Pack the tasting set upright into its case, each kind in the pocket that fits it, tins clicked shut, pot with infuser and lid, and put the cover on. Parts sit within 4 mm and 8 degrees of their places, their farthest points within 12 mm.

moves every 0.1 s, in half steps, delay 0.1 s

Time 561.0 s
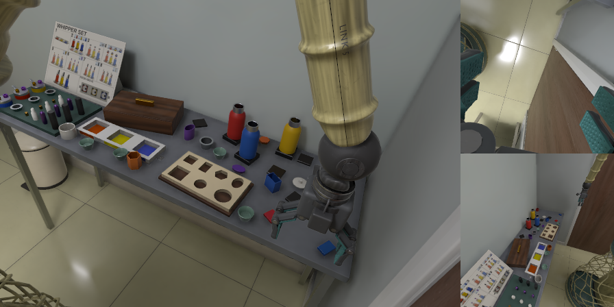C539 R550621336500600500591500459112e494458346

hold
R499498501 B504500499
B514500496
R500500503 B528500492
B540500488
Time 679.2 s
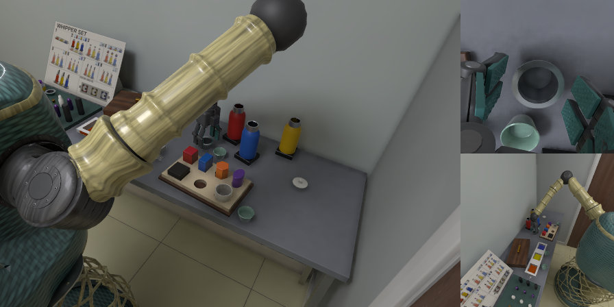C539 R495680490500600500572500569073e528540408

R500500500500500500470
hold
hold
hold
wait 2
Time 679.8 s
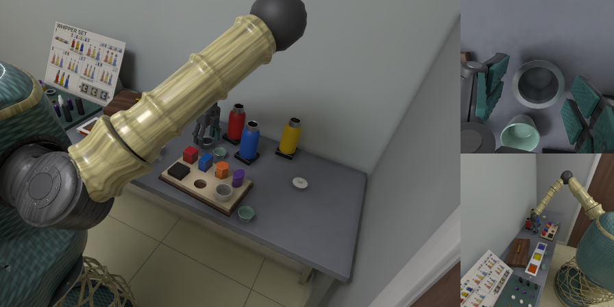C539 R495680490500600500572500569055e528540408

hold
hold
R500498500
R500488500
R500474497
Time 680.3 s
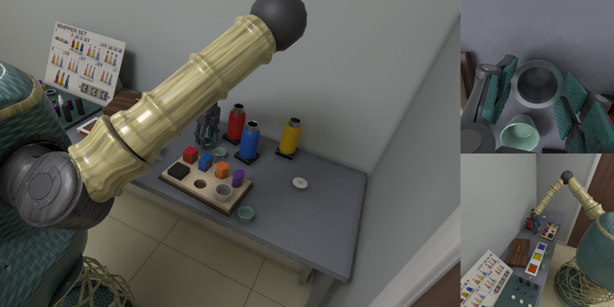C539 R495679490500600500572500569054e528539408

R501454490
R505438480e507470454
R507430460e513466433
R515430440e516464416
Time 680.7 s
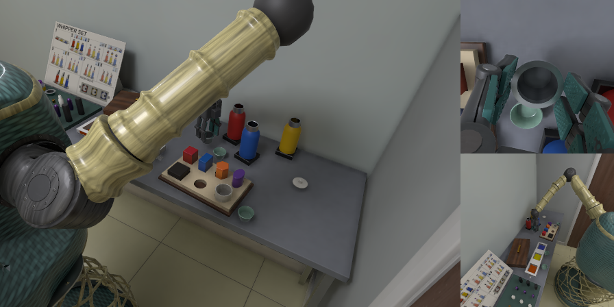C539 R496667485500600501572500569054e530533397

R519438424e518466405
R520450414e519472400
R523460409e519478397
R524470404e519486397
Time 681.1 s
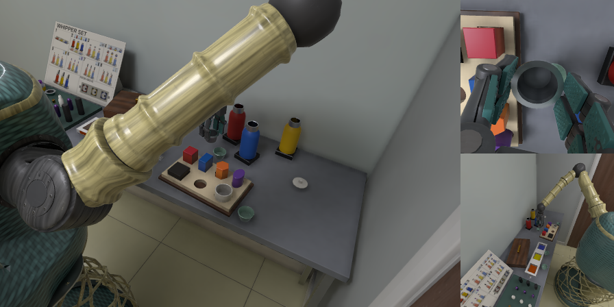C539 R501655467500600501572499569054e534526375

R522480403e519494395
R524488402e518502396
R525498400e518510396
R525508400e515516399
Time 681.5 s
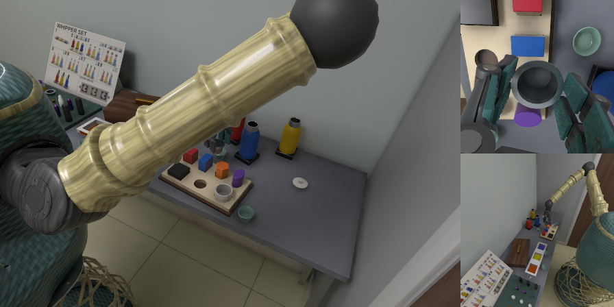C539 R506652445499600501572500569054e539526350

R524518402e515522402
R522526406e515528408
R520530417e510528422
R518530432e506526438
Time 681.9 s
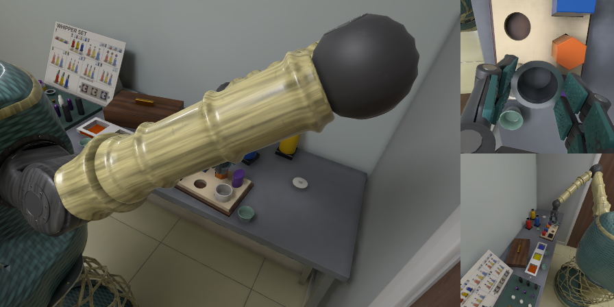C539 R511657425499600501572500569054e542533329

R511526456e506518464
R503522476e504510490
R501514490e501504501
Re500500503
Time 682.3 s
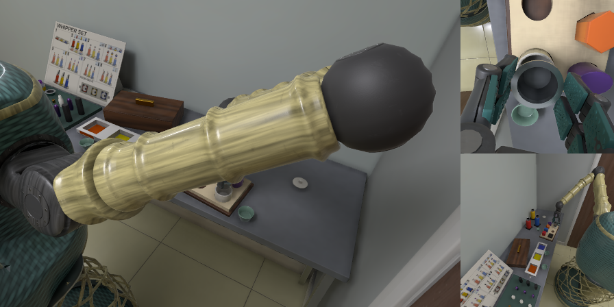C539 R513662418499600500572500569054e543536324

hold
R500498500
R500500500
R501510499
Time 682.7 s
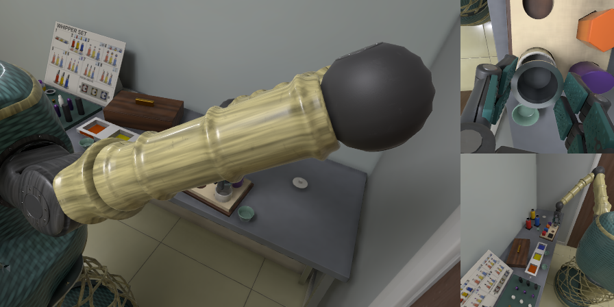C539 R513662418500600500572500569054e543535324

R501522499
R501530499e509512514
R499534499e510514518
R499528499e509512517
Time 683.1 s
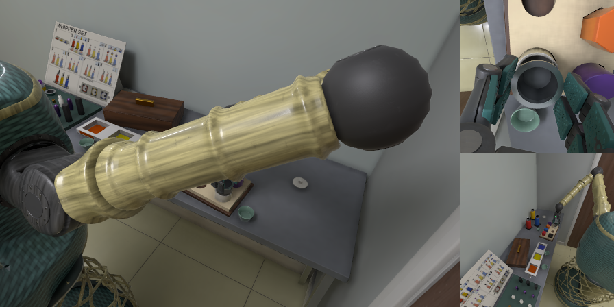C539 R513668418500600500572500569054e545537327

R499522501e508508515
R499518501e506508514
R500514500
R499508499
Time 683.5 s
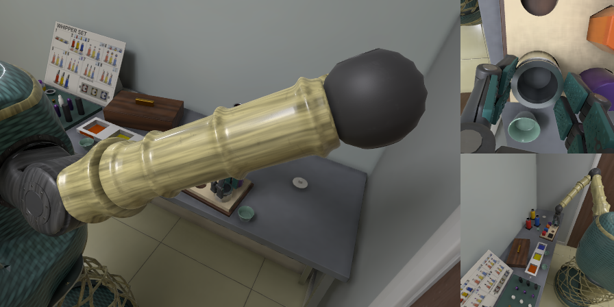C539 R513672418500600500572500569054e546539330

hold
hold
hold
R500502500500500500516
hold
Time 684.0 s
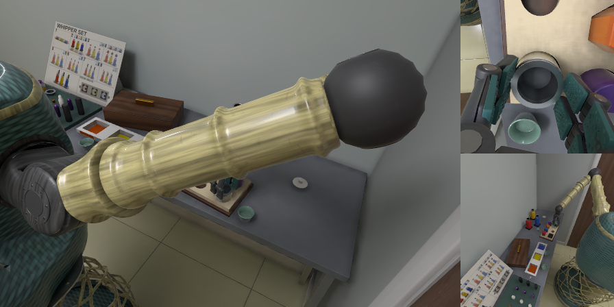C539 R513672418499600500572500569054e546539330

hold
hold
R499492501
R501480501
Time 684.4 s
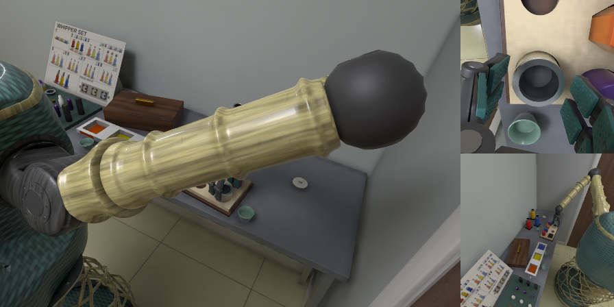C539 R513672418499600500572500569070e546539330

R514468505
R534456513e492496471
R554456521499506499500e496502475
R572470526499520499500
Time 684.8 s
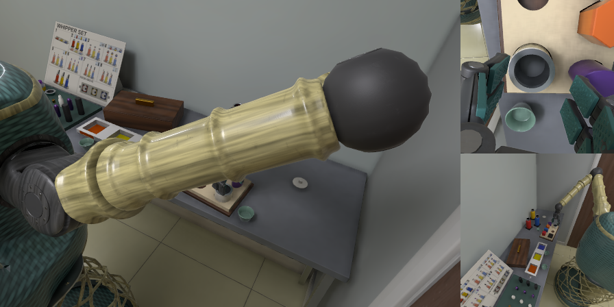C539 R518665420499600500572500569070e545538324

R579484527500530500500
R575492529500534500500
R569496526500536500500e505502518
R567500525500536500500e506504520
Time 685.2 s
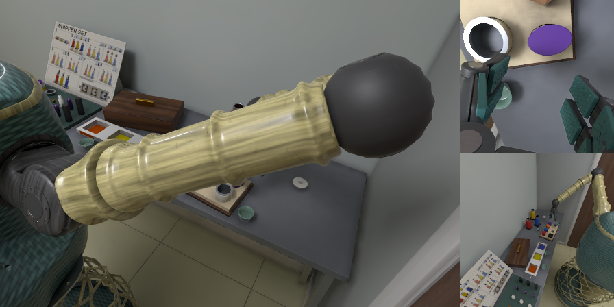C539 R535661426499600500586501551070e545538326

R569502523500536497500e505502524
R567504525500536497500
R567504525500536500500
R567506525500536500500
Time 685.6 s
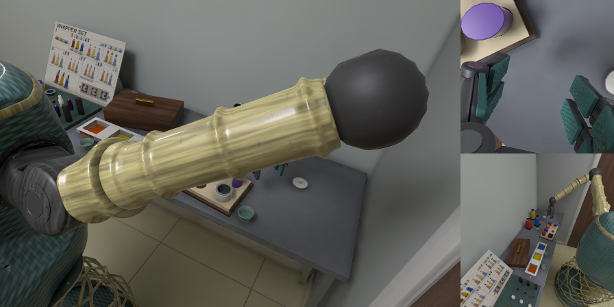C539 R550662431499600499597501524070e547539332

R567506525501536499500e507506531
R567506525501536499500e507508531
R567508525501536499500e507508534
R567508525501536499500e505508538
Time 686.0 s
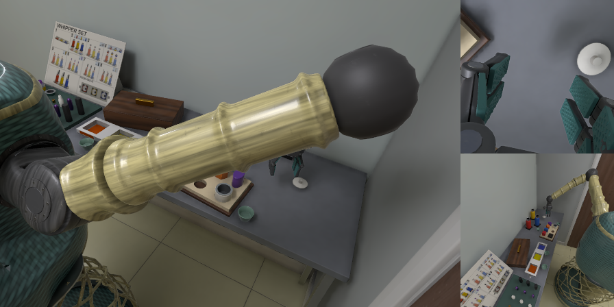C539 R566664437499600500600501497070e548540339

R567510525501532499500e508512538
R567514525500526497500e511518538
R557516521500518497500e511520532
R537518513e509516522
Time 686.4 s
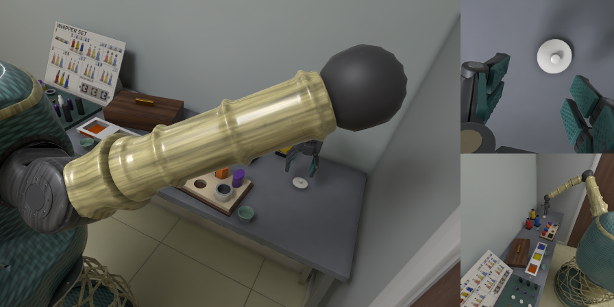C539 R581667443500600499597500474070e551544347

R517512505
R504502501
hold
R497498500500500500500
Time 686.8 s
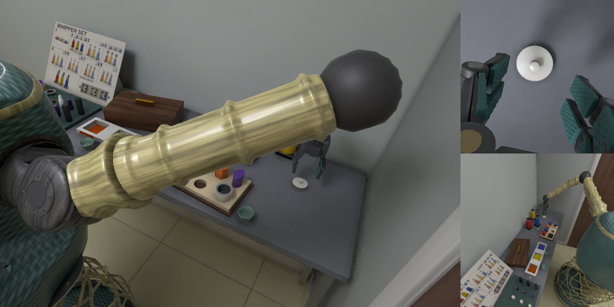C539 R585669444500600500596500473070e551545349

hold
hold
R497510503500500500468
R496520504
R496536507
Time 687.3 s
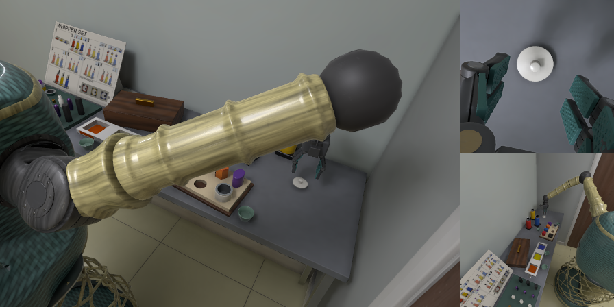C539 R584670444500600500596500472066e552546350

R496546507
R497544503
R497532500
R497522500e506514503
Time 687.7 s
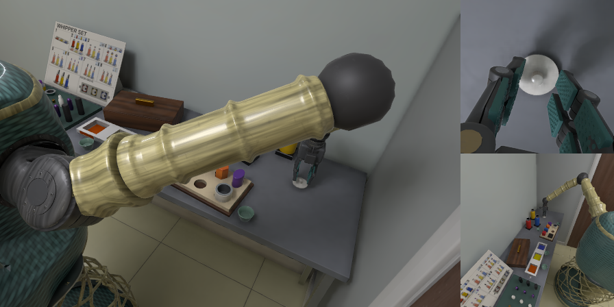C539 R584680445500600499596500472038e553550355

R497516500
R500510500
hold
hold
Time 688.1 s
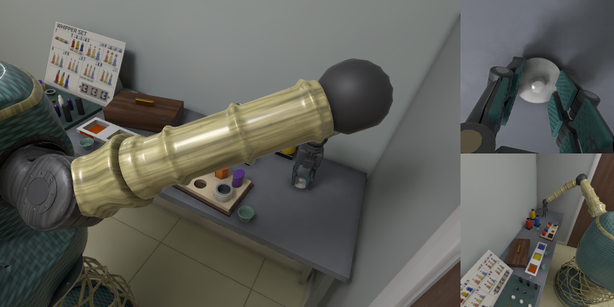C539 R584683445500600500596500472038e554551355

hold
R497498500
hold
R497498500
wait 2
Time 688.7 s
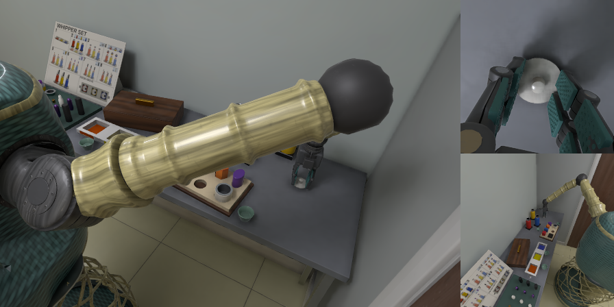C539 R584683445500600500596500472038e554551355

hold
R497498500500500500462
hold
hold
hold
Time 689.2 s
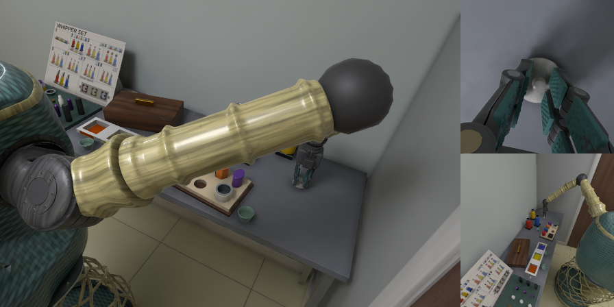C539 R584683445500600500596500472009e554551355

hold
hold
R499494501
R497482500
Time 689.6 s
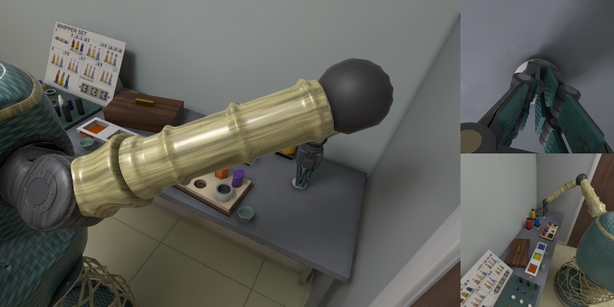C539 R584682445500600500596500472007e554551355

R487468496
R471456490
R454446484e483464462
R436442478
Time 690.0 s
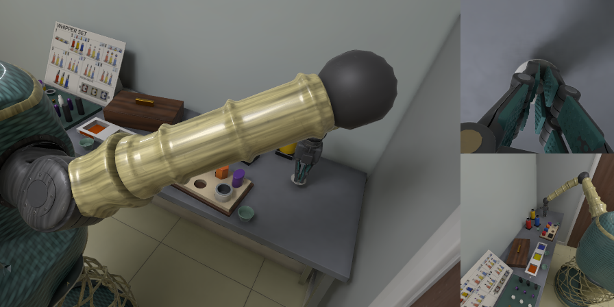C539 R578674443500600500596500472007e551545350

R424444473
R418448470
R414452469
R411460469e472462460
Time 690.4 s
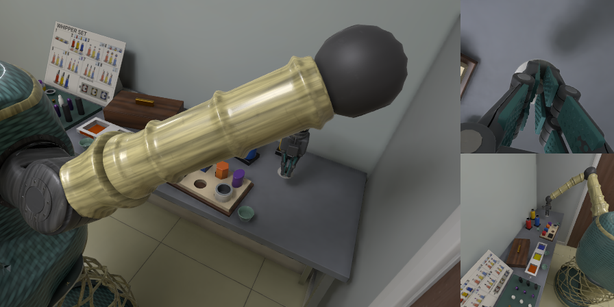C539 R561662436501600500596499472007e544533341

R410468468e473468461
R410474468500498503500e471466470
R407484468e471464478
R404492465e473466485
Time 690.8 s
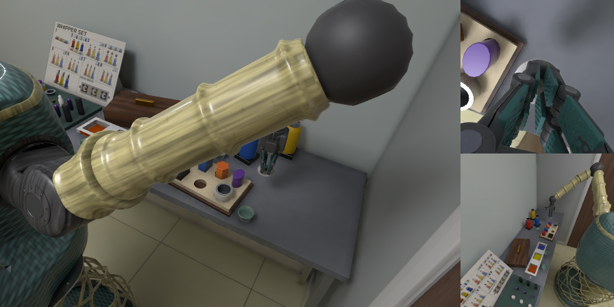C539 R541657429500600500596500473007e537525334

R404500465e474470492
R407508465e475472501
R414516469e478476509
R426518474e483482515
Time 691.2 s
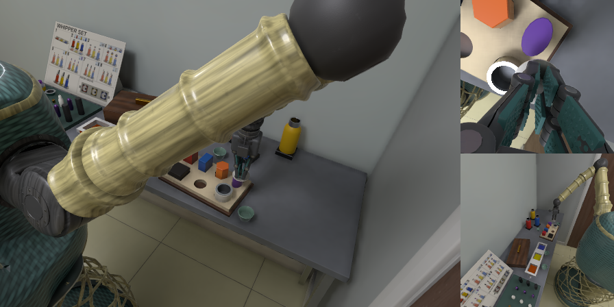C539 R521658421501600500596499473007e531518334

R444518481e492488517
R467520488500500503500e498496517
R484516493
hold
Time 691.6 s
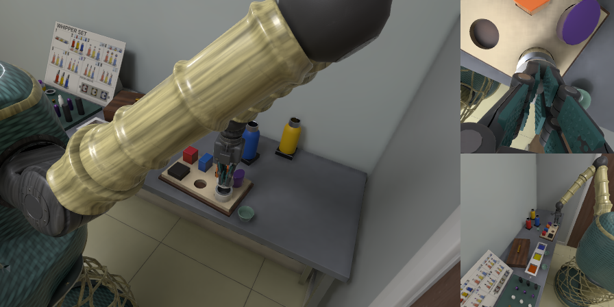C539 R513662418499600500596500472007e529516338

hold
hold
hold
hold
R501500501
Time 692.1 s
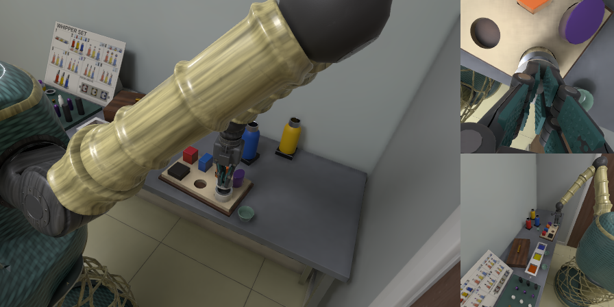C539 R513662418499600500596501473007e530516338

hold
hold
R499500501
hold
hold
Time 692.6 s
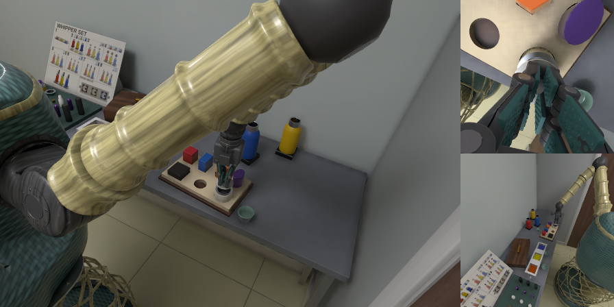C539 R513663418499600500596501473007e530517338

R501510501
R501522501
R500524503
R499522501
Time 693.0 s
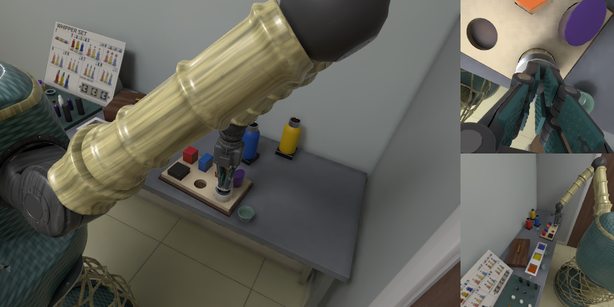C539 R513666418499600500596501472007e531517342

R497520500e508508518
R499516499e509508514
R500510500
hold
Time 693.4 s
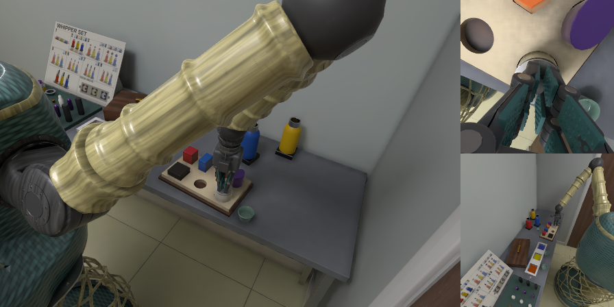C539 R513670418499600500596500473007e532518345

hold
R500500500500500500540
R500500500500500500540
R499500501500500500540
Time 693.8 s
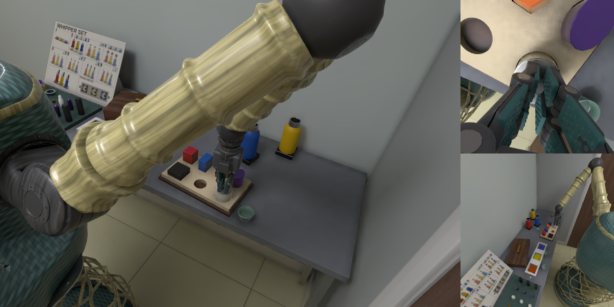C539 R513670418500600500596500473024e532518346

R497498500500500500532
hold
R500500500
R500498500
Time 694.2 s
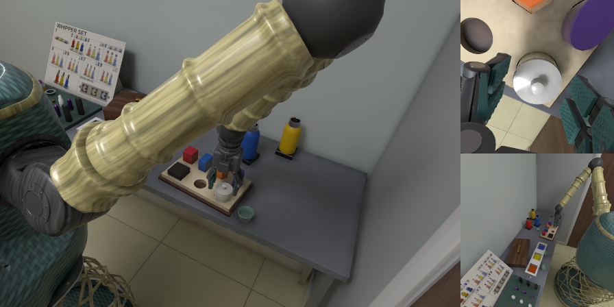C539 R513670418500600500596500473068e532518346

R500486500
R503474497
R514464488500494500500e497500445
R523462481500486500500e500508426
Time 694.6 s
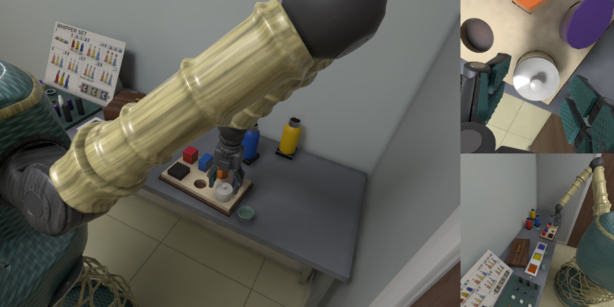C539 R514666417500600500596500473068e531518338

R525474479499476499500e505516436
R521488484499468499500e513522451
R518498487499464499500e514522461
R519500485499462499500e513522463
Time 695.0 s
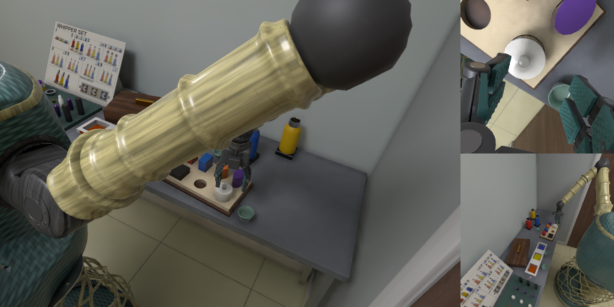C539 R519661414499600500600501493068e533522326

R518500484499462499500e513524463
R518500484501464499500
R517504485501464499500
R518504487499462499500e497498492
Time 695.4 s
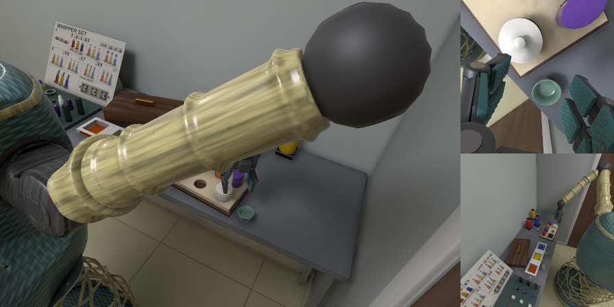C539 R523662410499600500598501522068e536527317

R518504487499462499500e481470515
R518504487499462499500e472458524
R517504485499464499500e474464522
R517506485500464497500e481476515
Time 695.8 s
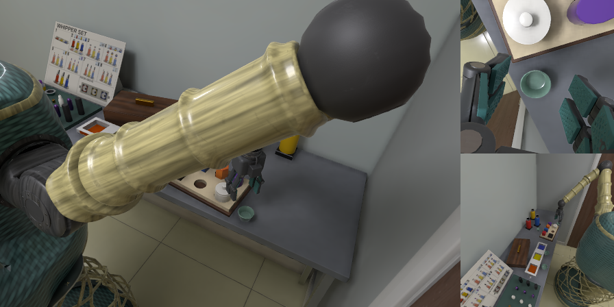C539 R527663407499600500587501550068e531521321

R517508485501466499500e488484510
R517510485500472500500e493490507
R514514488499482499500e496494516
R511518491e496494521
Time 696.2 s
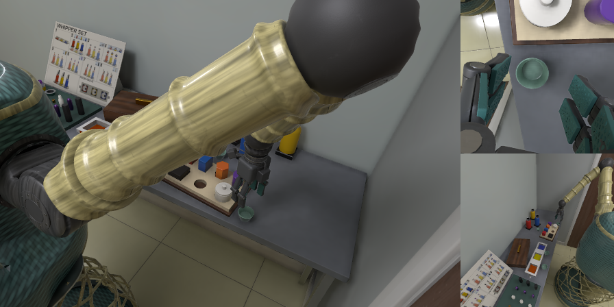C539 R531665404500600500573500568068e529518323

R507512496500498500500e499496516
R501504499e500498506
Re499498501
hold
